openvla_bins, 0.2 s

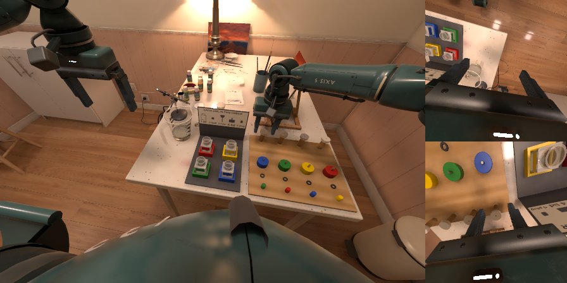R 190 -43 575, 0 68 74, -98 -13 12, 50. L -252 -93 384, 0 67 74, -99 -12 11, 110. Base. Camera 492, 0 -67 -74

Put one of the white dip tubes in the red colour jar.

135 120 141 128 128 128 116 128 128 128 128 128 128 255 128 128 128
